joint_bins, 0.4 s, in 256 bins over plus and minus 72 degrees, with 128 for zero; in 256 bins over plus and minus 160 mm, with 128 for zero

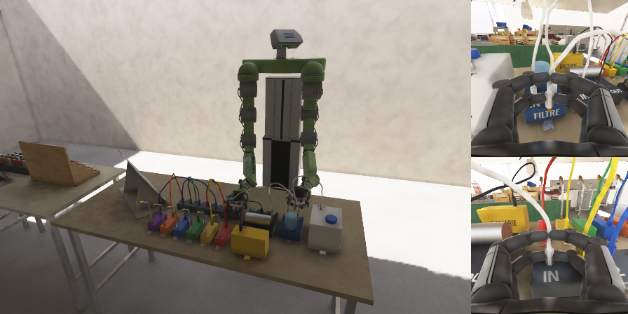R joints -18 12 2 48 33 36 44, 676 -96 75, 100 -5 -5, -5 -100 -1, 0, tips 18 -8 129, 18 6 130, -18 12 129, -18 -12 129. L joints 12 -23 44 46 -61 36 128, 613 203 113, 98 -21 -5, -21 -98 0, 0, tips 19 7 129, 18 -7 131, -18 -12 130, -18 12 130. Torso joints 791. Base. Camera 1765 344 827, -86 -33 -38, -35 94 -3

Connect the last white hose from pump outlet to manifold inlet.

127 122 132 134 134 125 123 34 129 108 139 128 158 145 128 152 143 128 103 143 128 127 127 129 130 128 126 0 128 128 128 128 128 128 128 128 128 128 128 128 128 128 128 128
